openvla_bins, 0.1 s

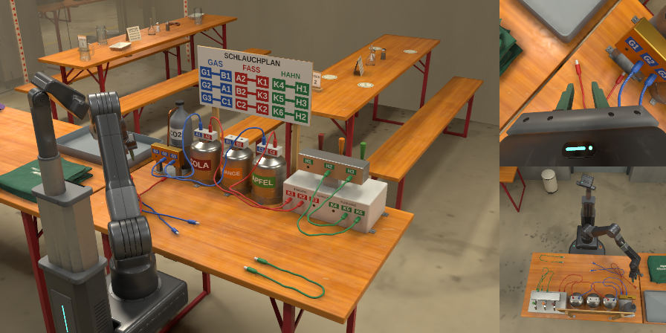R -514 -32 2322, 5 61 79, 96 -25 14, 34. Base. Camera 1099, -1 -90 -43

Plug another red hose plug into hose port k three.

124 129 145 126 129 136 78 128 128 128
